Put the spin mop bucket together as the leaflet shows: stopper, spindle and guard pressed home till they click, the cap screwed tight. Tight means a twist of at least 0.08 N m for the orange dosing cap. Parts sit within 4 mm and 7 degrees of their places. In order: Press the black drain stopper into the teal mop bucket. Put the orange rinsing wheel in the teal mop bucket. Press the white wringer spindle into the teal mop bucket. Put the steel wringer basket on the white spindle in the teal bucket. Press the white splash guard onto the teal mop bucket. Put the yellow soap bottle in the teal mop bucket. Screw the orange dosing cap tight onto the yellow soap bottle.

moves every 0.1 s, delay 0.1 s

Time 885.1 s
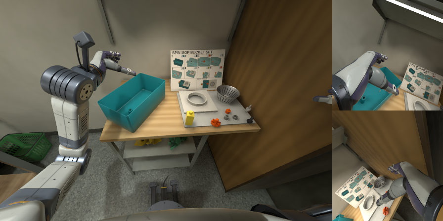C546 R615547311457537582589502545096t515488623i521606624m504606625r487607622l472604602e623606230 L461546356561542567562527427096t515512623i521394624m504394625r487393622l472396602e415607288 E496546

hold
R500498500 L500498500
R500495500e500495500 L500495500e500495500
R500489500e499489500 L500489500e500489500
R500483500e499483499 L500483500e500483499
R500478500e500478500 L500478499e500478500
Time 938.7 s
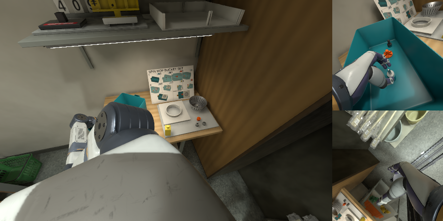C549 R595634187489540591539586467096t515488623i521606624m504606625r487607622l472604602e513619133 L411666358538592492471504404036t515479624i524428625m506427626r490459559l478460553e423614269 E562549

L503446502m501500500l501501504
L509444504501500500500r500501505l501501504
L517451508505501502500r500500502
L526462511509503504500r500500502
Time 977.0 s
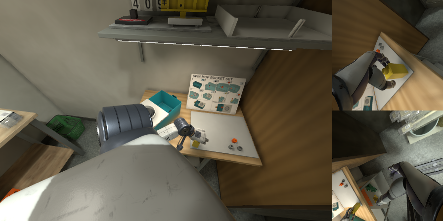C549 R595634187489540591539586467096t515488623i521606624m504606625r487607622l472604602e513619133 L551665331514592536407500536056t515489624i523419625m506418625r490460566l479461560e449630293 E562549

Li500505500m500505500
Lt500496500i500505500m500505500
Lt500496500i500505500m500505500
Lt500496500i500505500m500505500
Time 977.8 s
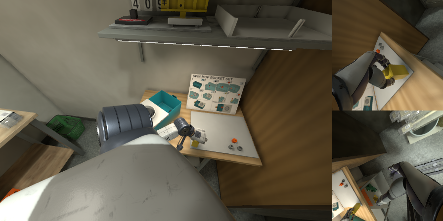C549 R595634187489540591539586467096t515488623i521606624m504606625r487607622l472604602e513619133 L551665331514592536407500536038t515482625i524428625m506429626r490460566l479461560e449630293 E562549

L500498500t502477495i499509498m500508497l501500497
L500495500t501480496r500500497
L501489501t501479495i499511497m500511496r500500497l501499498
L501480501t501480495l501499498
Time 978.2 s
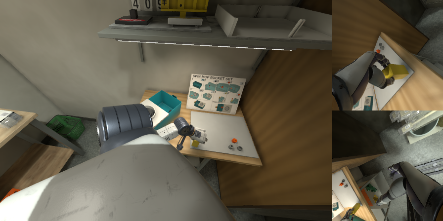C549 R595634187489540591539586467096t515488623i521606624m504606625r487607622l472604602e513619133 L551664331514592536407500536035t515479624i524429625m506429625r490460563l479461557e449630294 E562549

L504470504r500500497l500500498
L508461508m499510497l500500498
L511454514r500499497l500500498e523502525
L511450519e528501531
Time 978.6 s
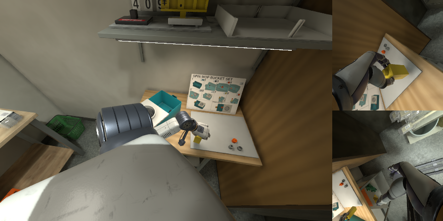C549 R595634187489540591539586467096t515488623i521606624m504606625r487607622l472604602e513619133 L553651333514592537407500536035t515479624i524429625m506429625r490460559l479460554e452631298 E562549

L505450526r500499498l500499498
L495454532500503500500
L483461538500505500500
L473468542500506500500r500499499l500499499e489482533
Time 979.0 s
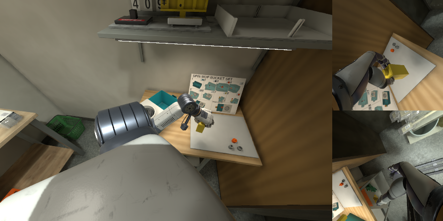C549 R595634187489540591539586467096t515488623i521606624m504606625r487607622l472604602e513619133 L554633343515592536407500538035t515479624i524429625m506429625r490459557l478459552e460629312 E562549

L468474544500506500500e486482527
L468478546500507500500e486482524
L470483549500507500500r499499499e488481524
L473487551500507500500e491481524
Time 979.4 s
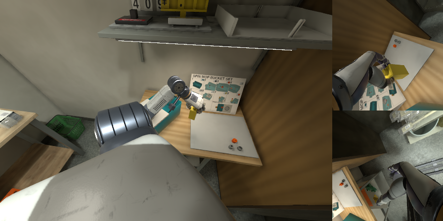C549 R595634187489540591539586467096t515488623i521606624m504606625r487607622l472604602e513619133 L542622361519592535411500546035t515479624i524429625m506429625r490458556l478458551e455622324 E562549

L475492554500506500500e495481524
L476496556500506500500e498481524
L478501556500506501500e501481524
L479503556500507501500
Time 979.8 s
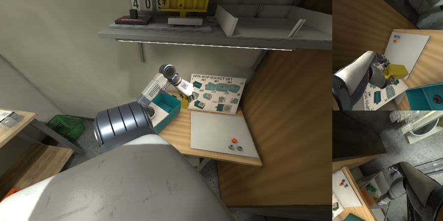C549 R595634187489540591539586467096t515488623i521606624m504606625r487607622l472604602e513619133 L533620381522592533416501554035t515479624i524429625m506429625r490457556l478458551e453615332 E562549

L479505556500507500500
L479507556501506500500
L480509553501505500500
L482509548501505501500
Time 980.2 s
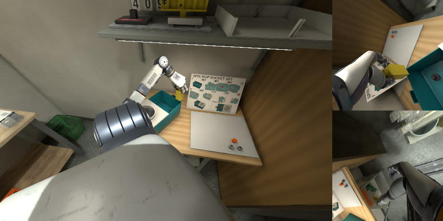C549 R595634187489540591539586467096t515488623i521606624m504606625r487607622l472604602e513619133 L525622404525592531421501561035t515479624i524429625m506429625r490457556l478458551e454606343 E562549

L484508542500505501500
L486506536501504501500
L489505529501503500500
L491504522501502500500
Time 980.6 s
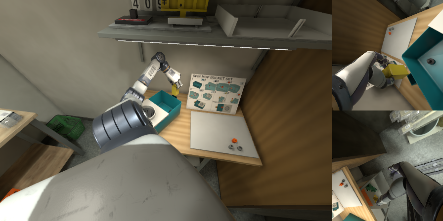C549 R595634187489540591539586467096t515488623i521606624m504606625r487607622l472604602e513619133 L519625419526592529425501566035t515479624i524429625m506429625r490457556l478458551e459596351 E562549

L494503514
L497501507
hold
hold
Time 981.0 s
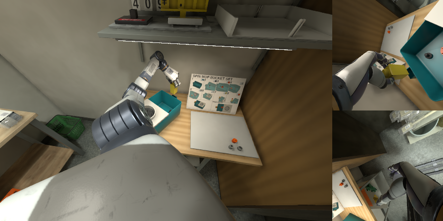C549 R595634187489540591539586467096t515488623i521606624m504606625r487607622l472604602e513619133 L517626424527592529426501567035t515479624i524429625m506429625r490457556l478458551e462592355 E562549

hold
L500508499500501502500
L500516499500501503500
L500523499500500502500
L500523499
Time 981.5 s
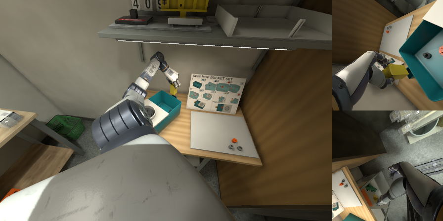C549 R595634187489540591539586467096t515488623i521606624m504606625r487607622l472604602e513619133 L517629424525592529427499568035t515479624i524429625m506429625r490457556l478458551e463592355 E562549

L499519499
L499514499
L500508500
hold
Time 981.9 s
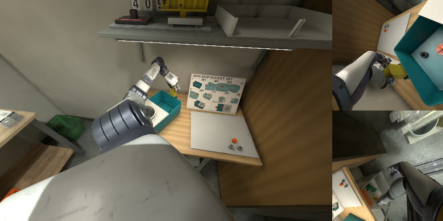C549 R595634187489540591539586467096t515488623i521606624m504606625r487607622l472604602e513619133 L517636424525593529426498567035t515479624i524429625m506429625r490457556l478458551e463595354 E562549

hold
hold
hold
L501499500500500503500
L503499500500500506500
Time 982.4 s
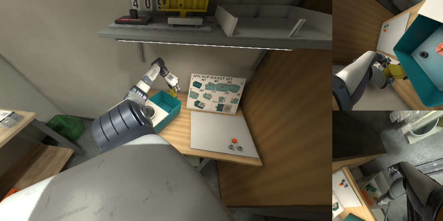C549 R595634187489540591539586467096t515488623i521606624m504606625r487607622l472604602e513619133 L517637424525592529426498567035t515479624i524429625m506429625r490457556l478458551e464595354 E562549

L505499500500500507500
L506500500500500507500
L506500500500500508500
L505500501500500507500
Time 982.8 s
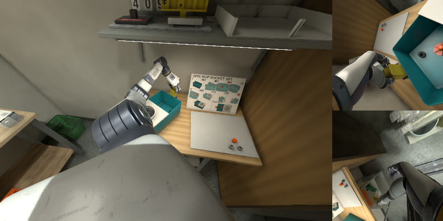C549 R595634187489540591539586467096t515488623i521606624m504606625r487607622l472604602e513619133 L518637424517594529427492567035t515479624i524429625m506429625r490457556l478458551e466593355 E562549

L503502500500500505500
L501505500
L502505500
L504502500
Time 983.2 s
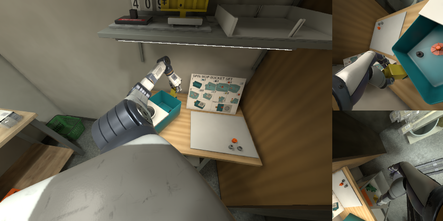C549 R595634187489540591539586467096t515488623i521606624m504606625r487607622l472604602e513619133 L519638424510595529427487567035t515479624i524429625m506429625r490457556l478458551e468592356 E562549

L503502500500500499500
L500503500500500497500
L496504500500500495500
L495504500500500495500
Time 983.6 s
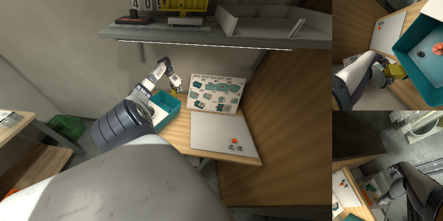C549 R595634187489540591539586467096t515488623i521606624m504606625r487607622l472604602e513619133 L520639424511595529427488567035t515479624i524429625m506429625r490457556l478458551e469593356 E562549

L495504500500500495500
L495504500500500495500
L496504499500500496500
L497505499501500496500
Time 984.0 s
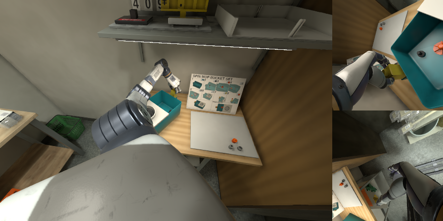C549 R595634187489540591539586467096t515488623i521606624m504606625r487607622l472604602e513619133 L518641424518594529426493567035t515479624i524429625m506429625r490457556l478458551e467594355 E562549

L497505499500500497500t500479495i499510498m500510497
L497505500500500497500
L497504500500500497500
L497505500500500497500
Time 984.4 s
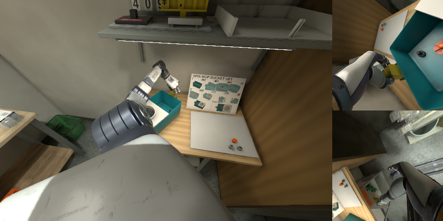C549 R595634187489540591539586467096t515488623i521606624m504606625r487607622l472604602e513619133 L517642424522593529426497567035t514479624i524429625m506429625r490457556l478458551e465595354 E562549

L497505500500500498500
L498506500
L499506500
L500506500
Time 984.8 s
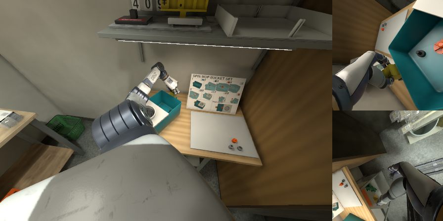C549 R595634187489540591539586467096t515488623i521606624m504606625r487607622l472604602e513619133 L516644424525592529426499567035t514479624i524429625m506429625r490457556l478458551e465596353 E562549

L500506500
L500506500
L500506500
L500505500
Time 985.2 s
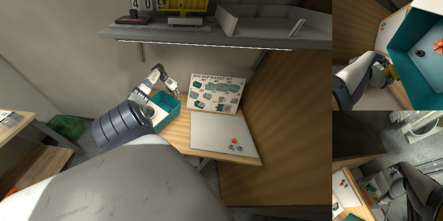C549 R595634187489540591539586467096t515488623i521606624m504606625r487607622l472604602e513619133 L516647424525592529426499567035t514479624i524429625m506429625r490457556l478458551e466597353 E562549

L500506500t502479495
L499506500
L499506500
L500506500
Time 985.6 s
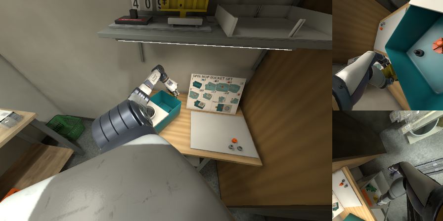C549 R595634187489540591539586467096t515488623i521606624m504606625r487607622l472604602e513619133 L516649424525592529426499567035t514479624i524429625m506429625r490457556l478458551e466597353 E562549

L500505500
hold
hold
L500501500
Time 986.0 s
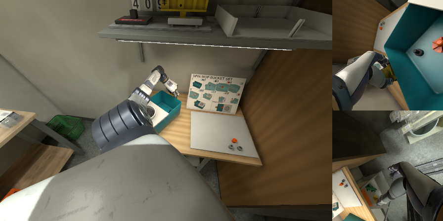C549 R595634187489540591539586467096t515488623i521606624m504606625r487607622l472604602e513619134 L516650424525592530426499567035t514479624i524429625m506429625r490457556l478458551e467597353 E562549

hold
hold
hold
hold
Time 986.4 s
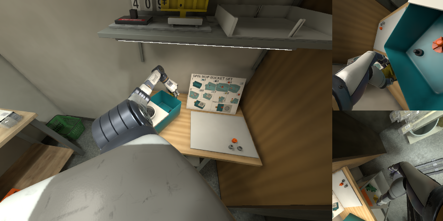C549 R595634187489540591539586467096t515488623i521606624m504606625r487607622l472604602e513619133 L517650424525592529426499567035t514479624i524429625m506429625r490457556l478458551e467597353 E562549

hold
L499500500500500500500t502487498i499506499m500506499
Lt500498500i500501500m500501500
L499499500t500502500i500498500m500498500
L500497500t500503500i500496500m500496500
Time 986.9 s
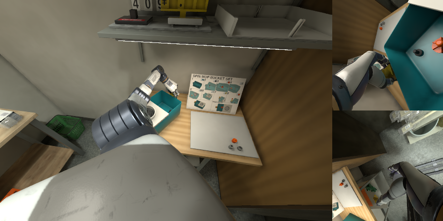C549 R595634187489540591539586467096t515488623i521606624m504606625r487607622l472604602e513619133 L516650424525592529426499567037t514480625i524428626m506428626r490457556l478458551e467597353 E562549

L500488500t500507500i500493500m500493500r500501501l500501501
L501476500i500493500m500494500r501503503
L505463496t501503500i500496500r500502506l501502505
L512459490501499500500l501501503
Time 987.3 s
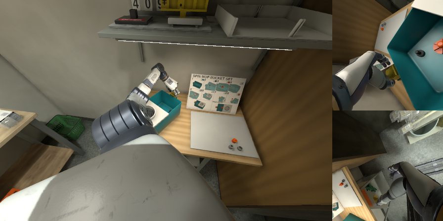C549 R595634187489540591539586467096t515488623i521606624m504606625r487607622l472604602e513619133 L516644424525592529426499567050t514486625i524421625m506421626r490460558l478459552e465597353 E562549

L526472478501496499500r500500503l501501503
L539489468502493498500r500500502l500501504
L546504461502492497500r500500502
L547509460502493497500r500500502l500500503
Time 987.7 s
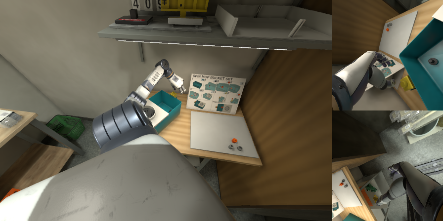C549 R595634187489540591539586467096t515488623i521606624m504606625r487607622l472604602e513619133 L528635415524591533422498563050t515486625i524421625m506421626r490460563l478461557e461601349 E562549

L547512460502493497500r500500502
L547513460502493498500r500500502l501500501
L548513460501493498500r500500502
L547513461501493498500
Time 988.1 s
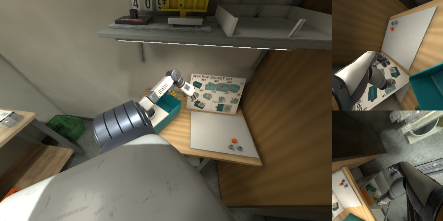C549 R595634187489540591539586467096t515488623i521606624m504606625r487607622l472604602e513619133 L546639399523590538416498554050t515486625i524421625m506421626r490460565l479461559e463612340 E562549

L547513462500493499500
L547514461499493500500e526519481
L547514461498493501500
L547515461497493501500
